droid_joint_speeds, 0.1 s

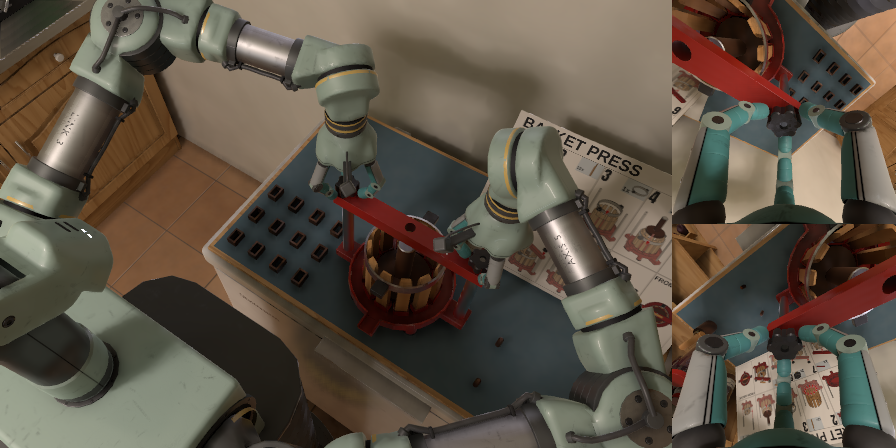R joints 98 49 -78 104 -131 135 158, 473 -269 268, 0 0 -100, 88 48 0, 40, tips 0 -28 146, 25 13 146, -24 14 146. L joints 116 8 -104 88 -93 98 -161, 477 -21 269, 0 0 -100, -90 43 0, 40, tips 0 28 146, 23 -15 146, -25 -13 147. Torso joints 405. Base. Camera 46 -311 990, 42 31 -85, 56 -83 -3

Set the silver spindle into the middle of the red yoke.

[0.28, 0.01, -0.11, -0.13, 0.08, 0.14, -0.36, 0.68, 0.000, -0.007, 0.011, 0.000, 0.000, 0.000, 0.000, -0.002, 0.010, 0.18, 0.02, 0.03, -0.08, 0.10, 0.18, -0.13, 0.68, 0.000, 0.000, 0.000, 0.002, 0.004, 0.010, 0.000, 0.000, 0.000, 0.000, 0.000, 0.000, 0.00]
